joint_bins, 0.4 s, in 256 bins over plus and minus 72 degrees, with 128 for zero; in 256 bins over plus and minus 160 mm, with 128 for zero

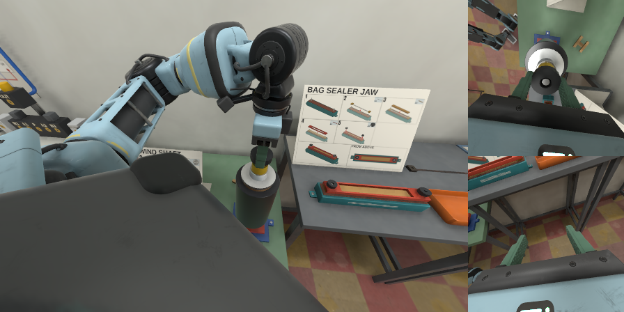R joints 71 102 -78 116 -29 15 -77, 432 -447 240, 69 44 -57, 55 -83 2, 78. L joints 118 50 -73 123 -75 106 -160, 385 208 396, 0 0 -100, 83 56 0, 51. Torso joints 445. Base. Head 46 45. Camera 148 59 661, 49 51 -71, 72 -69 0

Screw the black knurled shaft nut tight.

128 128 128 128 128 128 128 181 128 128 128 128 128 128 129 147 128 128 128 128 128 128
